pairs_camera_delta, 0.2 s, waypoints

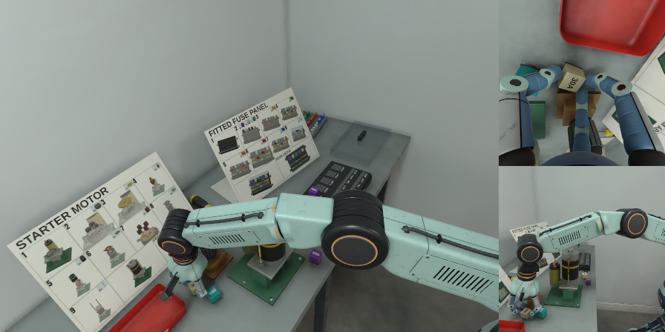R -154 306 841, -3 67 74, -59 -61 53, 28, tips 0 -39 147, 12 6 147, -12 7 147. Base. Camera 774, -10 -79 -60

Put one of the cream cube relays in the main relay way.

position x=+0 y=+0 z=+0 grip=-10 thumb thumb_x=+0 thumb_y=+5 thumb_z=+0 index index_x=-5 index_y=-3 index_z=-1 middle middle_x=+5 middle_y=-3 middle_z=-1
